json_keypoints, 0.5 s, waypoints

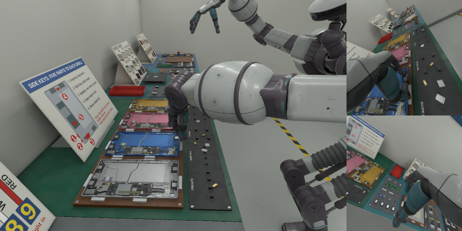R 648 -418 359, 0 0 -100, 100 0 0, 119, tips 21 -14 152, 30 130 154, 6 130 155. L 750 224 32, -2 -4 -100, -40 92 -3, 17, tips 24 -32 133, 25 -83 136, 9 -55 81. Base. Camera 693 969 444, 9 -91 -41, -100 -10 -1
{"right": {"points": [648.6, -418.0, 479.2, 578.9, -418.1, 359.3, 717.9, -418.1, 359.1], "thumb": [21.3, -13.6, 151.9], "index": [29.9, 129.6, 153.6], "middle": [5.7, 130.3, 154.5]}, "left": {"points": [752.9, 229.1, 151.9, 743.1, 240.9, 31.5, 757.8, 206.9, 32.6], "thumb": [24.5, -31.7, 133.3], "index": [25.4, -83.4, 135.6], "middle": [8.8, -54.8, 81.1]}, "base": [0.0, 0.0, 0.000]}

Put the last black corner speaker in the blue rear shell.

{"right": {"points": [649.2, -418.4, 479.4, 579.6, -418.5, 359.5, 718.6, -418.5, 359.4]}, "left": {"points": [766.2, 276.6, 129.9, 760.0, 284.4, 9.8, 763.4, 262.1, 10.3], "thumb": [24.3, -34.4, 132.0], "index": [25.8, -78.7, 134.0], "middle": [8.7, -54.9, 81.0]}, "base": [0.0, 0.1, 0.000]}
